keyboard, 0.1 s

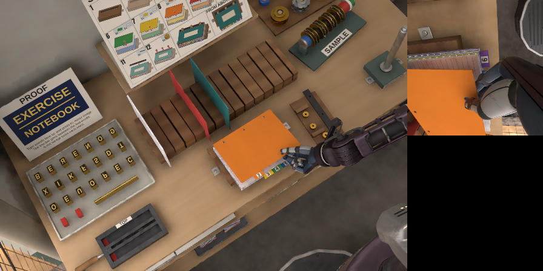R 108 1318 483, -93 21 29, 17 97 -15, 0, tips 12 36 103, 19 44 105, 5 44 105, -9 36 47, -18 35 43. Base. Camera 1413, -8 92 38, 100 9 0

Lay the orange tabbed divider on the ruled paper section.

> a1 s1 k1 l1
